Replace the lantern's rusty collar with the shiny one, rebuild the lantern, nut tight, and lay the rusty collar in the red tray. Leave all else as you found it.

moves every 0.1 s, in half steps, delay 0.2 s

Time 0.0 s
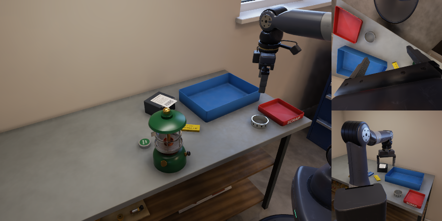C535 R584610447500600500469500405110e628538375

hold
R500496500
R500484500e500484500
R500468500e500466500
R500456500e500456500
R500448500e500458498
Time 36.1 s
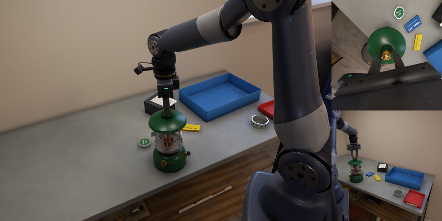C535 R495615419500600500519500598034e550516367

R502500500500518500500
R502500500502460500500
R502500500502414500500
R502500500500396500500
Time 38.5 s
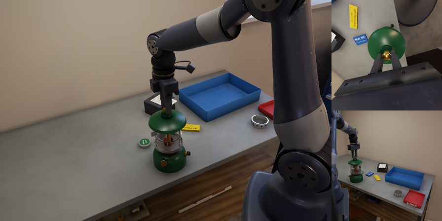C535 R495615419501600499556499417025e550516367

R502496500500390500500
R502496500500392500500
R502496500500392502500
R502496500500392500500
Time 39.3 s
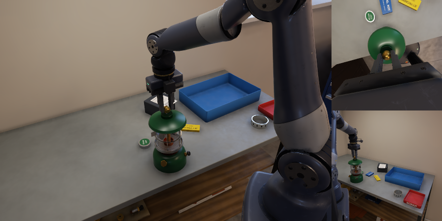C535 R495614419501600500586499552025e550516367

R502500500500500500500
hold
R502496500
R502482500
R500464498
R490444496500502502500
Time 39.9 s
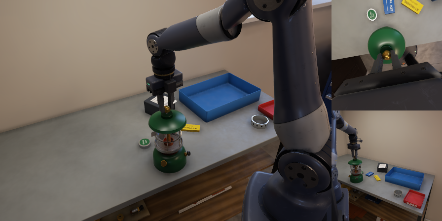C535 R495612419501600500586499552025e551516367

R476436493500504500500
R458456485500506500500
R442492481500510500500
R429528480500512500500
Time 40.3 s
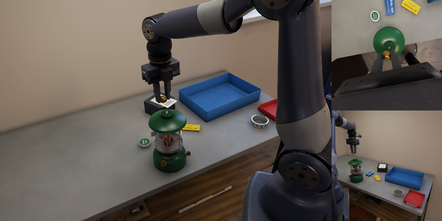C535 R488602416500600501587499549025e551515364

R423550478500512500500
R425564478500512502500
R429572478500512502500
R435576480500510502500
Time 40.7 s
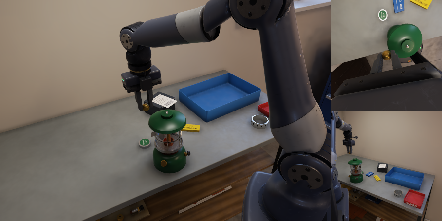C535 R474612412501600501591499541025e539521368

R442580481500510500500
R450586485500508500500
R456588487500506502500
R464590489500506502500
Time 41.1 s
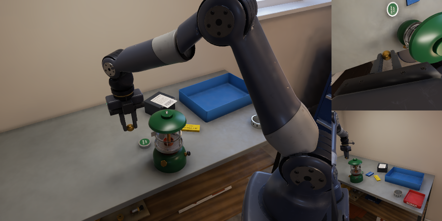C535 R461630408501600500594499535025e525530371

R470594491500506502500
R476596493500504502500
R480598494500504500500
R488596496
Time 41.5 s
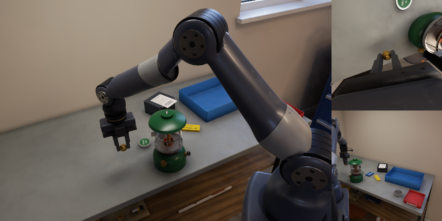C535 R453651406501600500595499531025e514541375

R494592498
R498570498
R500546498
R500528500
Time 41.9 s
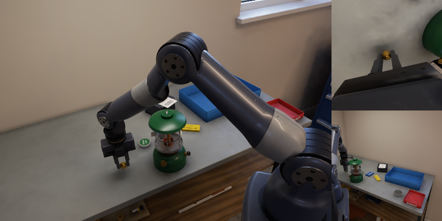C535 R451672405501600500595499530025e506552378

R500518500
R502510500
hold
hold
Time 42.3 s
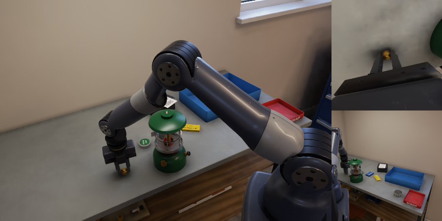C535 R451675405501600500595499530025e504555378

hold
hold
hold
hold
R502500500500500502517
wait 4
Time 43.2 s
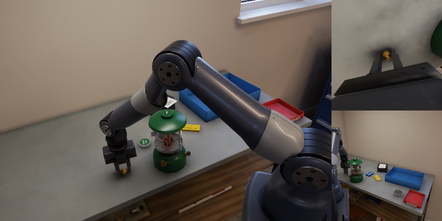C535 R451675405500600500595500530038e504555379

hold
R502488500
R502472500
R504444500
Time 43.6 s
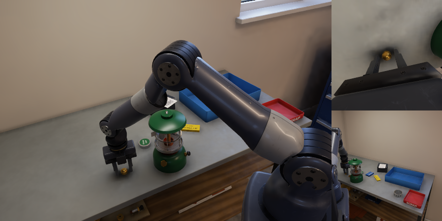C535 R451674405500600500595500530042e505555378

R504418500
R502398500
R502396498
R504394498
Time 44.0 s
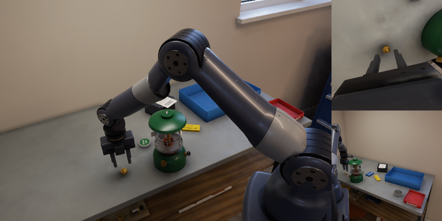C535 R451656405500600500595500530042e510545376

R506396500500502498500
R512396504
R520396506500504500500
R534404509500508500500
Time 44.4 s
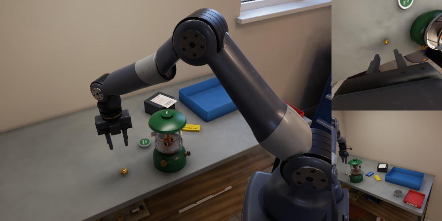C535 R452636405500600501596500529042e519535372

R548412513500512500500
R564420518500516500516
R579438522500518500500
R589454526500520498500
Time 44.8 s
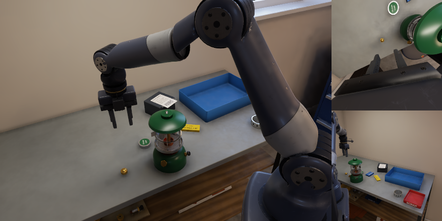C535 R462616408500600501598500520042e531525369

R597464528500522498500
R597470528500522500500
R593472528500522500500
R577486524500518498500
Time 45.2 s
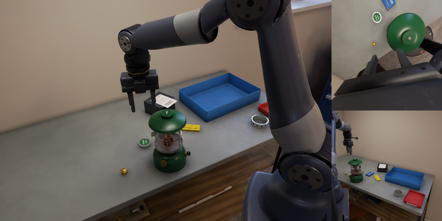C535 R482607414500600501600500504058e545518366

R556508517500514498500
R532526509500508500500
R516536506500504500500
R506530502
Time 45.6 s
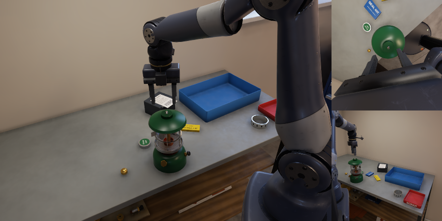C535 R494608418500600500600500494058e552515365

R502514500
hold
hold
hold
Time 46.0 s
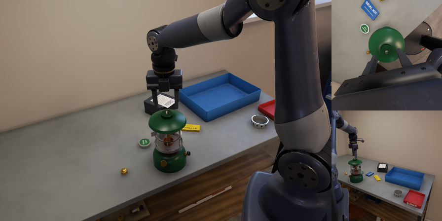C535 R495612419500600501600500493058e551516366

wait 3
R500510500
R502522502
R502530502
R502530500
R500522500
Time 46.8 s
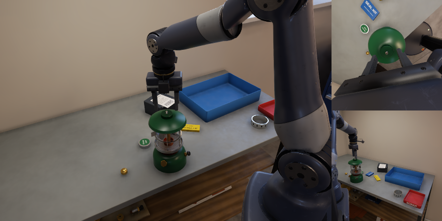C535 R495616419500600500600500493058e550517368

R500512500500500500476
hold
R502502500
hold
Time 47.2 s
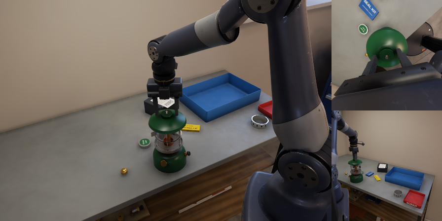C535 R495620419501600500600500493048e548517369

hold
R502484500
R502464500
R502444500
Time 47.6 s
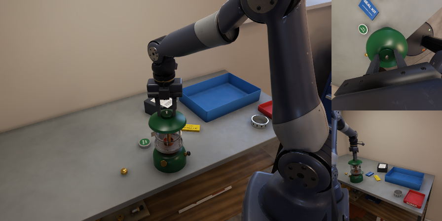C535 R495620419501600500600499493042e549517368

R500432500
R488434502
R468446505500502500500
R440472511500504500500
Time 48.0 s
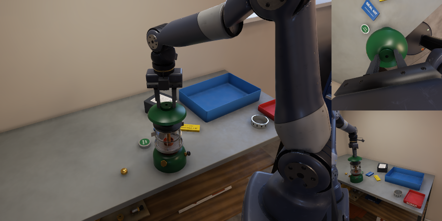C535 R495607419500600501600500493042e552515365

R416494516500506500500
R402516520500506500500
R402528520500506500500
R404538520500506502500
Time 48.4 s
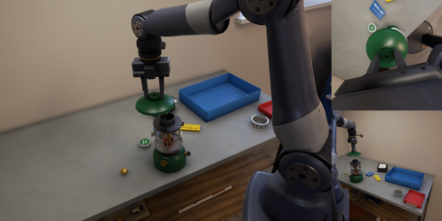C535 R477604422501600501599499489042e541521371

R408548520500506502500
R416560518500504502500
R424568516500504502500
R434578514500504502500
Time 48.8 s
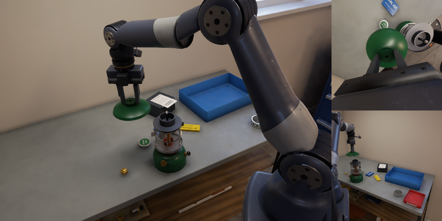C535 R459612426501600500599499485042e525534379

R444586511500504502500
R454590509
R462596507502502500500
R472602507
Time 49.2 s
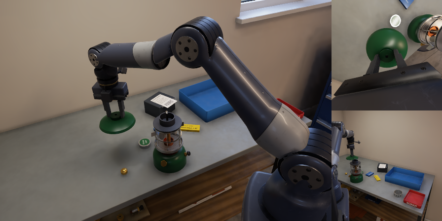C535 R446630429501600500598499482042e512549385

R480600504500502502500
R488602504
R492594502
R496574500
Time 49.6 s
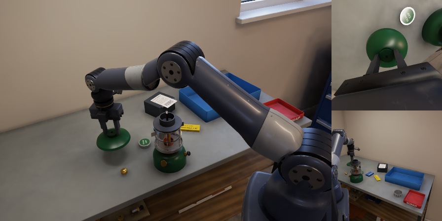C535 R439653430501600500598499481042e505563388

R500552500
R502532500
R502520500
R502508500
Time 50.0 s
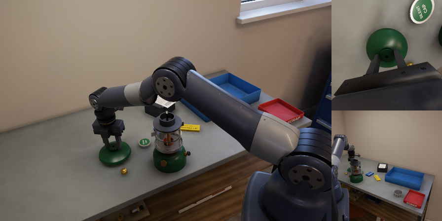C535 R438668430500600500598500481042e502571390

hold
hold
hold
hold
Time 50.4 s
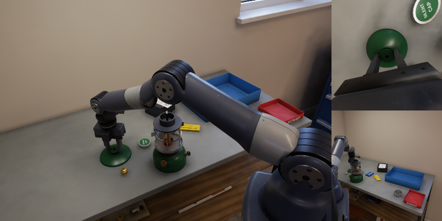C535 R439670430500600500598500481042e502572390

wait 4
R502496498
hold
R502496500
hold
hold
R502498500500500500517
hold
hold
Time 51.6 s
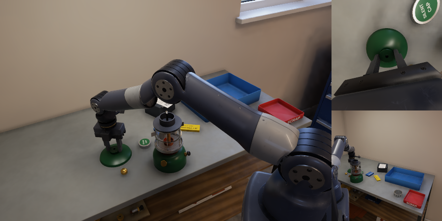C535 R439670430500600500598500481046e502571390

hold
R502496498
R502482498
R502460498
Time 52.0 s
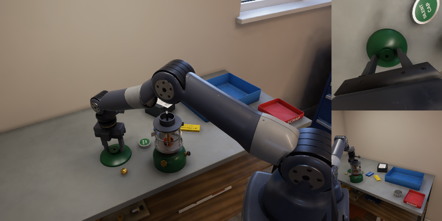C535 R439670430500600500598500481059e502571390

R504430500
R510408498
R518398496500502500500
R528398493500504500500
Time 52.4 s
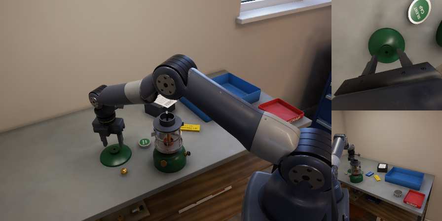C535 R439659430500600500598500481059e505563388

R540402491500504500500
R552406489500504500500
R562412486500506498500
R570420484500506498512
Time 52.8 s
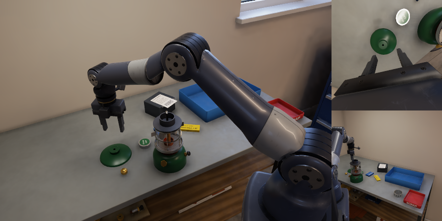C535 R445638429500600501598500479059e514547384

R578428484500506500500
R584436484500508500500
R590442482498508498500
R592450480498508498500
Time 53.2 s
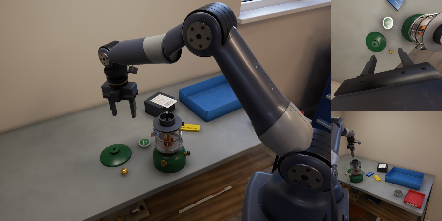C535 R461621426500600501597500474071e528530378

R594456480500508500500
R596462480500510500500
R590480482500508498500
R578496484500506498500
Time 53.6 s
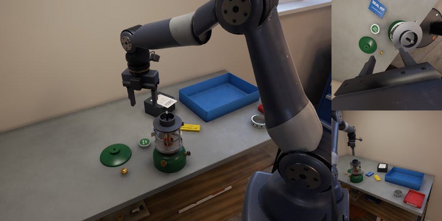C535 R481610422500600501595500468071e544519370

R550514489500504500500
R524524495
R508518500
hold
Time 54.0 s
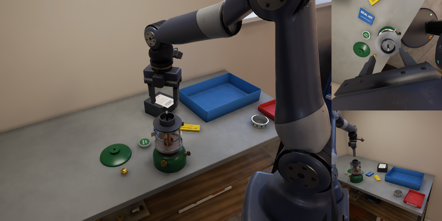C535 R495611419500600501593500464071e551516366

R502500500
hold
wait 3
R500518500
R498536498500502500500
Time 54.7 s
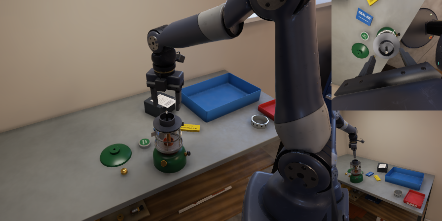C535 R495612419500600501593500464071e551516366

R498552498
R500558500500500500500
R502546500
R502522500500500500479
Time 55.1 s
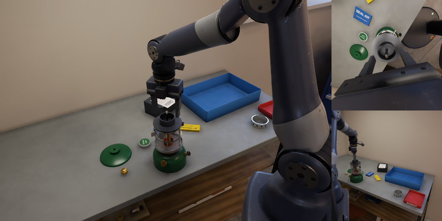C535 R495623419501600500593500463071e547518370

R502508500
hold
hold
hold
